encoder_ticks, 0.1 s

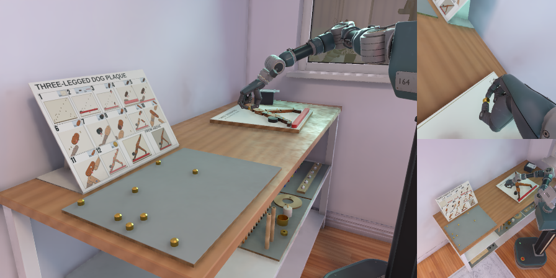R joints 75 121 -98 110 75 -33 24, 290 -586 68, 0 0 -100, 90 -44 0, 3, tips 18 33 106, 18 59 108, 6 44 64, -10 42 57, -22 41 52. Torso joints 647. Base. Camera 994 590 368, -38 -87 -31, -92 40 0
2906,3429,930,3295,2901,1676,2319,3,18,33,106,18,59,108,6,44,64,-10,42,57,-22,41,52,647,0,0,2048

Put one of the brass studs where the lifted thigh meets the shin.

2930,3454,901,3194,3035,1694,2147,1,18,36,105,19,56,107,6,44,64,-11,42,57,-21,41,52,652,0,0,2048
